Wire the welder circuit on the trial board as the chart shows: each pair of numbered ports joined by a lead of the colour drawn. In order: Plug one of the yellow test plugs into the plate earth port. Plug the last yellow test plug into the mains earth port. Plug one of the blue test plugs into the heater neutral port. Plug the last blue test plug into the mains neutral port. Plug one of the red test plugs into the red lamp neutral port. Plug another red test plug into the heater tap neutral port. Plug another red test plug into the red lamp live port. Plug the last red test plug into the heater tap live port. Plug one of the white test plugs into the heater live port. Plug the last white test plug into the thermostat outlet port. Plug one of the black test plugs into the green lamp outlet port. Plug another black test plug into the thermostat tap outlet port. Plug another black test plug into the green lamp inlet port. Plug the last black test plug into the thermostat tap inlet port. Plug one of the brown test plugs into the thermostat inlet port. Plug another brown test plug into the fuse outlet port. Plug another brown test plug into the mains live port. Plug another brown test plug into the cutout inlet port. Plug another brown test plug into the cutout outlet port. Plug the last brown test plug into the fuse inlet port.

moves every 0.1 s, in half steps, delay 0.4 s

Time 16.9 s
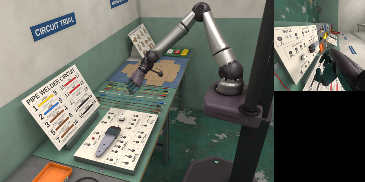C531 R478655519433574506491499400010t518529606i518565607m506543574r490540566l479539560e580560555

R514500503498502483500
R523500508497504472500
R529500509495504464500
R534502513492506457500
R534502513493506455500
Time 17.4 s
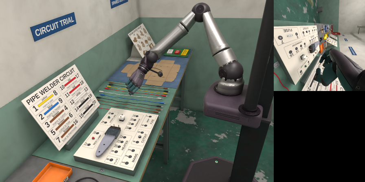C531 R478655519435576506491500400010t518529606i518565607m506543574r490540566l479539560e580559553

R536504513493506453500
R536504513493506453500
R535504515493506453500
R535504515493506453500
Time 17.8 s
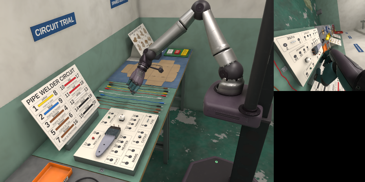C531 R483656521452587504488498401010t518529606i518565607m506543574r490540566l479539560e576554545

R535506515495506453500
R535506515495506453500
R534506513493506453500
R533506515493506455500
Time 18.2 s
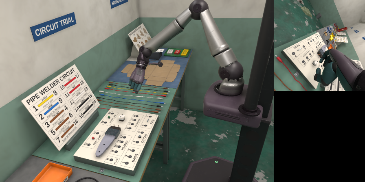C531 R490657523477597501484498401010t518529606i518565607m506543574r490540566l479539560e572554541

R530506512493506461500
R524506510495504470500
R515502506499502481500
hold
